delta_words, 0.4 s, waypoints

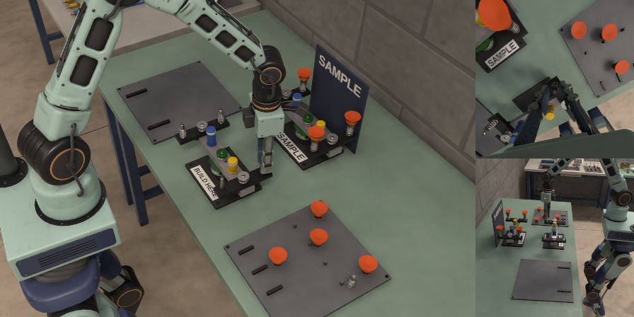R 61 951 921, 0 100 0, 21 0 -98, 29. Base. Camera 1935, 0 72 70, 100 0 0

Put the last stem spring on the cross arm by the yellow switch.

R right 31 up 39 near 41 tipaway 0 open 3 B500500500
